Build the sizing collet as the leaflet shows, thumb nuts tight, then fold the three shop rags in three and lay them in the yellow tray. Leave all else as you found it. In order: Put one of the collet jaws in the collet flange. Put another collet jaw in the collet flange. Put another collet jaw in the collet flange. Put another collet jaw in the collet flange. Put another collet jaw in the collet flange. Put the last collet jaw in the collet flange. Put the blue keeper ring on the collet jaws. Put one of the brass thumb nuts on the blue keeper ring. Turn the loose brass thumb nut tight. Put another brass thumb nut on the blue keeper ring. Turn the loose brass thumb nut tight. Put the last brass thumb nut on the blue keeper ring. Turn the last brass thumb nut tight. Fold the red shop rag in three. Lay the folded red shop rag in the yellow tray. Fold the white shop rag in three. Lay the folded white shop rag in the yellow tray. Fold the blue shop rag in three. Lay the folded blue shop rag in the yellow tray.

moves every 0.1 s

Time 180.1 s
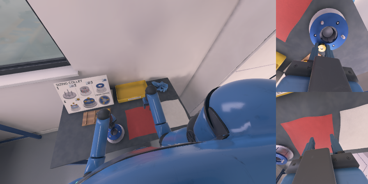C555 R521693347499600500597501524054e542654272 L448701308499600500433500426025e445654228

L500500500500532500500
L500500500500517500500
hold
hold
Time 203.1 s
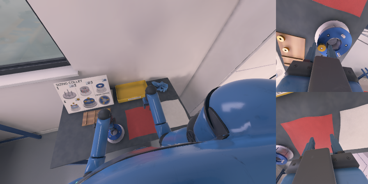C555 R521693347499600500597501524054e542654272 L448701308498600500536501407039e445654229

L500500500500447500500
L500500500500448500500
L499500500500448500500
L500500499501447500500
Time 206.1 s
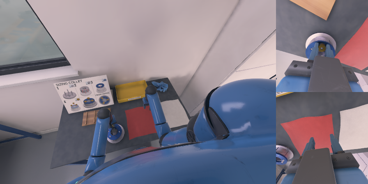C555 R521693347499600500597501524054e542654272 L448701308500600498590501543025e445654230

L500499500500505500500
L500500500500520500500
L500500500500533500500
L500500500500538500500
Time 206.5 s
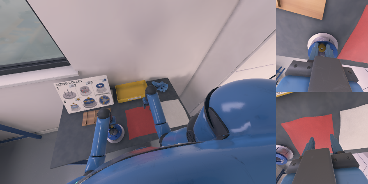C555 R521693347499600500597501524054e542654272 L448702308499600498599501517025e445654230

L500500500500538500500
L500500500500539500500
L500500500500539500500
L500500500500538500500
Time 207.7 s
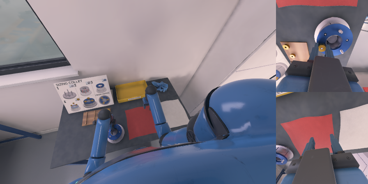C555 R521693347499600500597501524054e542654272 L448702308498600501494501400025e445654228

L500500500500539500500
L500500500500538500500
L500500500499538500500
L500500500499539500500
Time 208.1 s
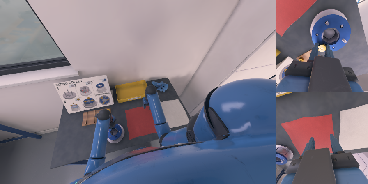C555 R521693347499600500597501524054e542654272 L448702308499600501439500420025e445654228

L500500500500539500500
L500500500500534500500
L500499500500519500500
hold
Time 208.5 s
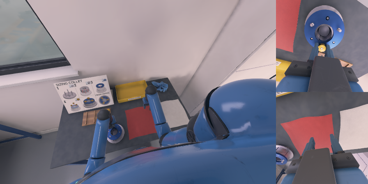C555 R521693347499600500597501524054e542654272 L448702308500600501410500456025e445654228

hold
L500500500500500500514
hold
hold
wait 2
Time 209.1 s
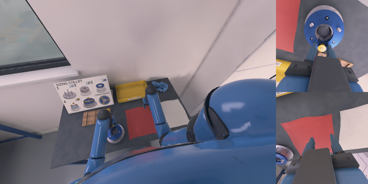C555 R521693347499600500597501524054e542654272 L448702308500600501410500457039e445654228

hold
hold
L500499499500493500500
L500499499500473500500
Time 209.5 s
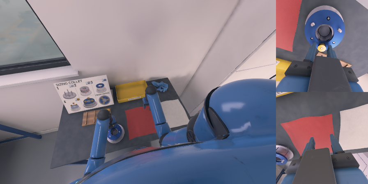C555 R521693347499600500597501524054e542654272 L448702308499600501415500447039e445654228

L500500500500455500500
L500500501500448500500
L500500500500447500500
L500500500500447500500
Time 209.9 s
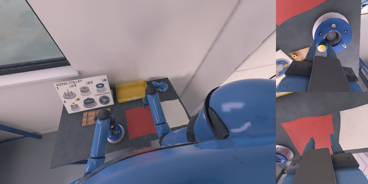C555 R521693347499600500597501524054e542654272 L448702308499600501468500405039e445654228

L499500500500447500500
L499499500500448501500
L500499500500447501500
L501500500500447500500
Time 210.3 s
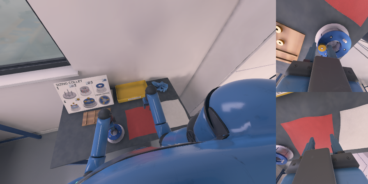C555 R521693347499600500597501524054e542654272 L448702308498600499555501417039e445654229

L500500499501447500500
L500500499501447500500
L501500500500448500500
L500499500500447500500
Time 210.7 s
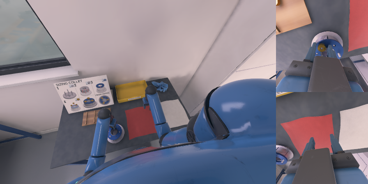C555 R521693347499600500597501524054e542654272 L448702308499600498599501483039e445654230

L500499500500447500500
L500500499500449500500
L500500499500466500500
L500500500500486500500
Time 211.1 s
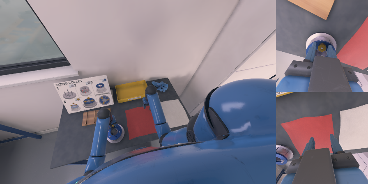C555 R521693347499600500597501524054e542654272 L448702307500600498590501543039e445654230

hold
hold
L501500499
hold
hold
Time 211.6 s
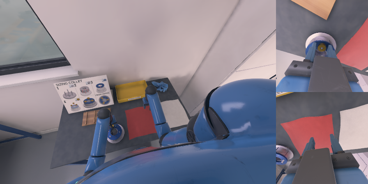C555 R521693347499600500597501524054e542654272 L448702308500600498590501544039e445654230

L500500500500500500496
hold
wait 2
L500499500
L500499500500501500496
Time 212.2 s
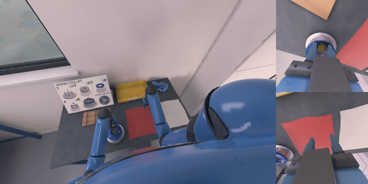C555 R521693347499600500597501524054e542654272 L448702308500600498590501544031e445654230

hold
L500500500500500500496
hold
L500500500500500500496
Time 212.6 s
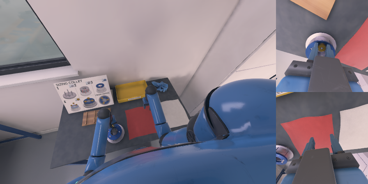C555 R521693347499600500597501524054e542654272 L448702308500600498590501543026e445654230

hold
L500500500500500500496
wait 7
L500500500500506500500
L500500500500521500500
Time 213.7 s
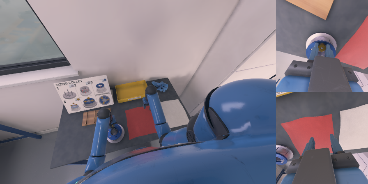C555 R521693347499600500597501524054e542654272 L448702308499600498593501536025e445654230

L500500500500534500500
L500500500500538499500
L500500500500539499500
L500500500500539500500
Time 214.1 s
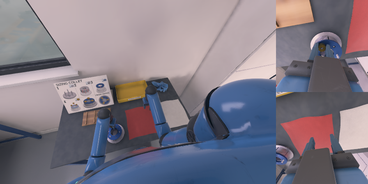C555 R521693347499600500597501524054e542654272 L448702308499600498598501478025e445654230

L500500500500538500500
L500500500500538500500
L500500500500539500500
L500500500500539500500
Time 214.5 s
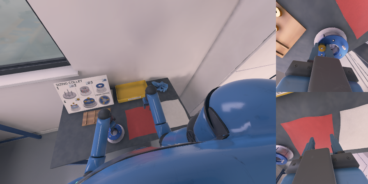C555 R521693347499600500597501524054e542654272 L448702308498600499568501427025e445654229

L500500500500539500500
L500500500500539500500
L500500500500539500500
L500500500500538500500
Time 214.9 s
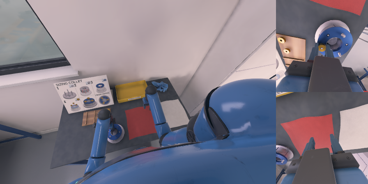C555 R521693347499600500597501524054e542654272 L448702308498600500515501401025e445654228

L500500500500538500500
L500500500500539500500
L500500500500539500500
L500500500499538500500
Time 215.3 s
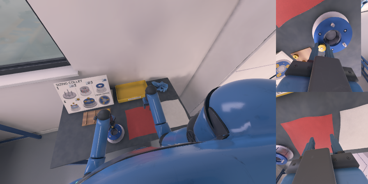C555 R521693347499600500597501524054e542654272 L448702308499600501457501410025e445654228

L500500500499538500500
L500500500500539500500
L500500500500539500500
L500500500500533500500
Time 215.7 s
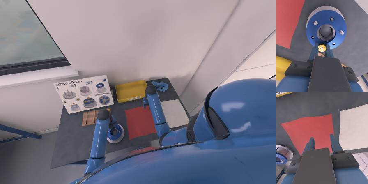C555 R521693347499600500597501524054e542654272 L448702308500600501414500448025e445654228

L500500500500517500500
hold
L500500500500501500500
hold
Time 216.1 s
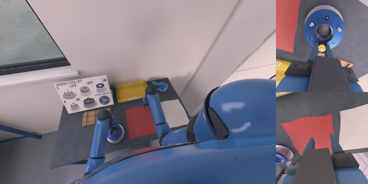C555 R521693347499600500597501524054e542654272 L448702308500600501410500457025e445654228

hold
L500500500500500500514
hold
hold
hold
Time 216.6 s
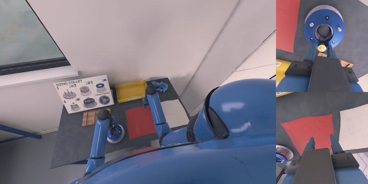C555 R521693347499600500597501524054e542654272 L448702308500600501410500457039e445654228

hold
hold
L500499500500492500500
L500499500500471500500
L500500500500453500500
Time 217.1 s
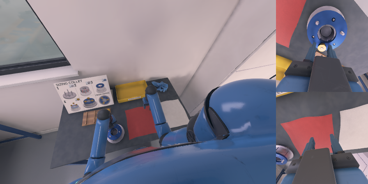C555 R521693347499600500597501524054e542654272 L448702308499600501420500439039e445654228

L500500499500448500500
L500500499500447500500
L500500500500447500500
L500500500500447500500
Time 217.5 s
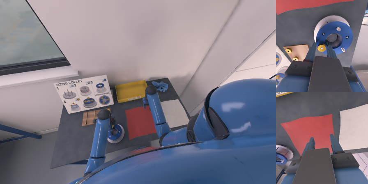C555 R521693347499600500597501524054e542654272 L448702308499600500500500400039e445654228

L500499500500447501500
L500499500500448501500
L500500500500447500500
L500500500501447500500
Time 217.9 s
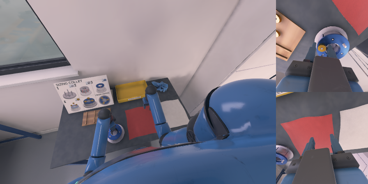C555 R521693347499600500597501524054e542654272 L448702308498600499573501431039e445654229

L500500500501447500500
L500500499500447500500
L500499499500448500500
L501499499500447500500
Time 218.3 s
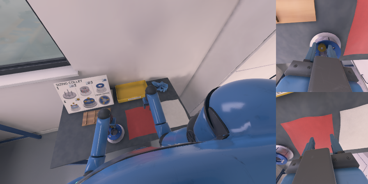C555 R521693347499600500597501524054e542654272 L448702308499600498600501505039e445654229

L501500500500450500500
L500500500500468500500
L499500500500488500500
hold
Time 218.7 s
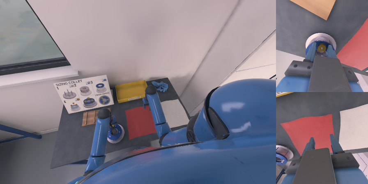C555 R521693347499600500597501524054e542654272 L448702308499600498590501544039e445654230

hold
hold
L501500499500500500496
hold
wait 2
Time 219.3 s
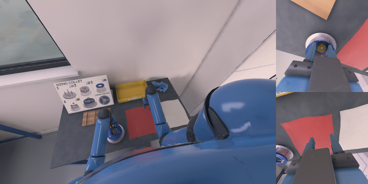C555 R521693347499600500597501524054e542654272 L448702307499600498590501544039e445654230

hold
L500500500500500500496
hold
L500499500500500500496
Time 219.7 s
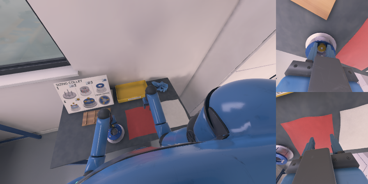C555 R521693347499600500597501524054e542654272 L448702307499600498590501544031e445654230

hold
L500500500500500500496
hold
L500500500500500500496
hold
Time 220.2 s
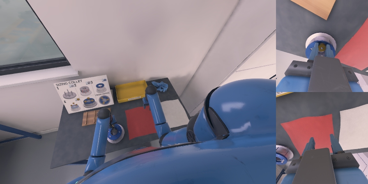C555 R521693347499600500597501524054e542654272 L448702308499600498590501544025e445654230

hold
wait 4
L500500500500508500500
L499500500500524500500
L499500500500535500500
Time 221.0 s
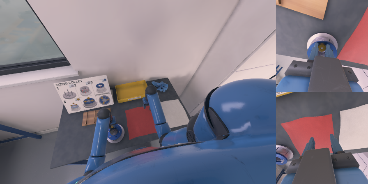C555 R521693347499600500597501524054e542654272 L448702308499600498598501521026e445654230

L499500500500539500500
L500500499500538500500
L500500499500529500496
L500500500500519500500
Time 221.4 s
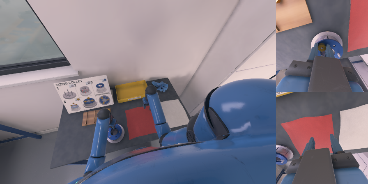C555 R521693347499600500597501524054e542654272 L448702307499600499596500473027e445654229

L500500500500515501500
L500500501500513501506
L500500501500518500500
L500500500500528500500
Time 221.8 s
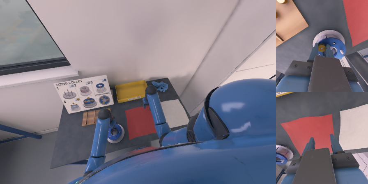C555 R521693347499600500597501524054e542654272 L448702308499600499585501448026e445654229

L499500499500535500506
L499499500500538500506
L500499500500540500500
L500500501500540501506
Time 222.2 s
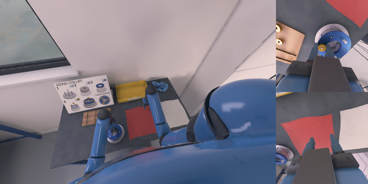C555 R521693347499600500597501524054e542654272 L447702308499600500549500413027e445654229

L500500501500539500500
L500500500500538500506
L500500500500539500500
L500500500500539500506
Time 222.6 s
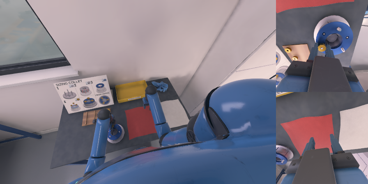C555 R521693347499600500597501524054e542654272 L447702308498600500492500400028e445654229

L500500500500495500500
hold
hold
L500500500500499500500
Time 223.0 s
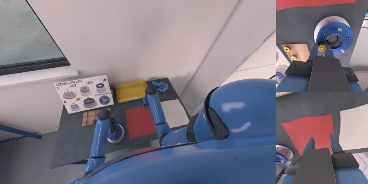C555 R521693347499600500597501524054e542654272 L447702308498600500496500400027e445654229

hold
L500500500500500500513
hold
hold
hold
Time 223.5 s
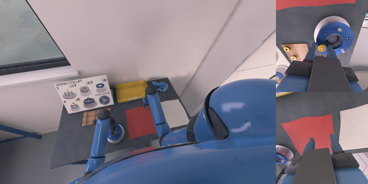C555 R521693347499600500597501524054e542654272 L447702308498600500496500400040e445654229

L500499500500491500500
L500499500500473500500
L501500500500460500500
L501500500500456500500
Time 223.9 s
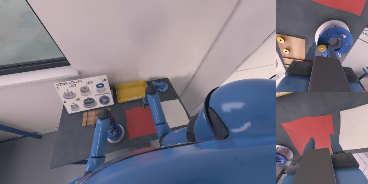C555 R521693347499600500597501524054e542654272 L448702308499600499532500405040e445654229

L500500499500464500500
L500500499500482500500
L500500500500495500500
hold
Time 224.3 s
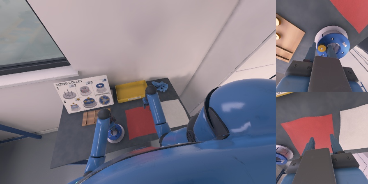C555 R521693347499600500597501524054e542654272 L448702308499600499561500421040e445654229

hold
hold
L500500499500500500491
hold
hold
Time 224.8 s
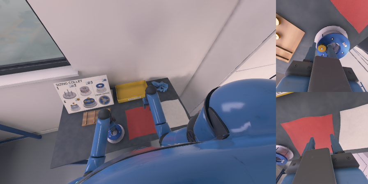C555 R521693347499600500597501524054e542654272 L448702308499600499561500421039e445654229

L500499500
L500499500500500500491
hold
L500500500500500500491
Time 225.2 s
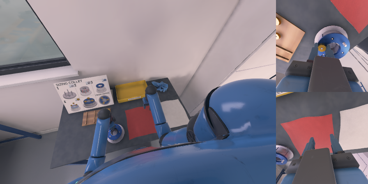C555 R521693347499600500597501524054e542654272 L448702308499600499561500421027e445654229

hold
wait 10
L500500500500502500500
L500500500500507500500
L500500500500510500500
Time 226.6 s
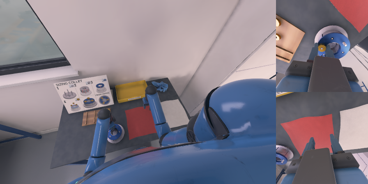C555 R521693347499600500597501524054e542654272 L448702308499600499558500418027e445654229

L500500500500511500500
L500500500500511500500
L500500500500511500500
L500500500500511500500
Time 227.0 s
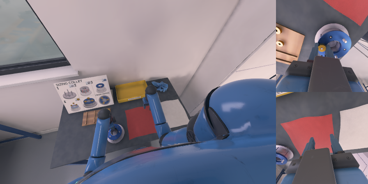C555 R521693347499600500597501524054e542654272 L448702308499600499543500410026e445654229

L500500500500510500500
L500500500500510500500
L500500500500510500500
L500500500500510500500
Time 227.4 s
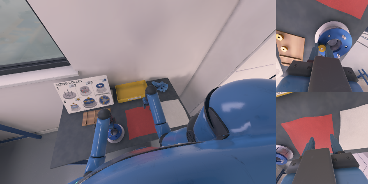C555 R521693347499600500597501524054e542654272 L448702308499600499529500404025e445654229

L500500500500512500500
L500500500500511500500
L500500500500507500500
L500500500500505500500
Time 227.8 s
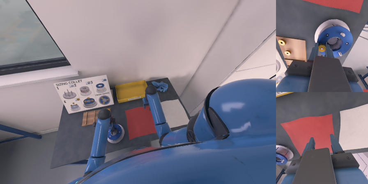C555 R521693347499600500597501524054e542654272 L448702308499600499517500401025e445654229

L500500500500505500500
L500500500500505500500
L500500500500505500500
L500500500500506500500
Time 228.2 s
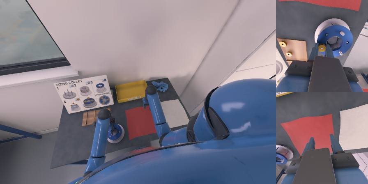C555 R521693347499600500597501524054e542654272 L448702308498600499512500401025e445654229

L500500500500506500500
L500500500500505500500
L500500500500498500500
hold
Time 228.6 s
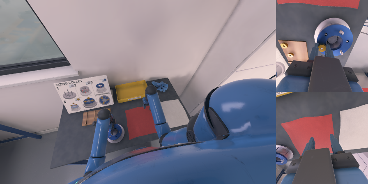C555 R521693347499600500597501524054e542654272 L448702308498600500509500400025e445654229

hold
hold
hold
L500500500500500500514
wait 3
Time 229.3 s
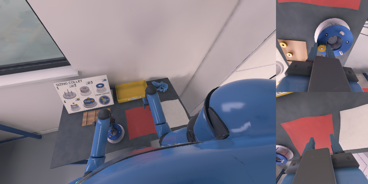C555 R521693347499600500597501524054e542654272 L448702308498600500510500401038e445654229

hold
hold
hold
L500499500500491500500
L500499500500471500500
